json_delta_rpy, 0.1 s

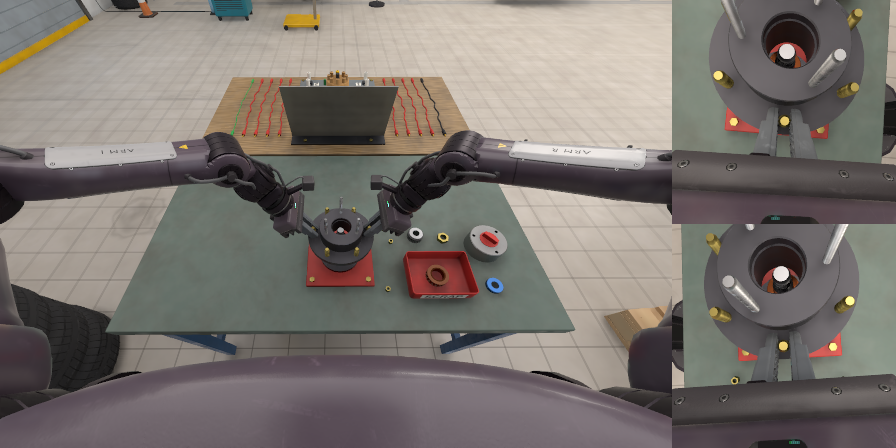R 478 -88 155, -2 50 -87, 100 2 -1, 11. L 475 60 155, 0 -49 -87, -100 -2 1, 11. Base. Head 0 55. Camera 135 -1 683, 57 0 -82, 0 -100 0

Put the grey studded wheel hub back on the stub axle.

{"right": {"position": {"x": -0.2, "y": 0.1, "z": -0.4}, "grip": 0.00}, "left": {"position": {"x": 0.0, "y": 0.5, "z": -1.0}, "grip": 0.00}}
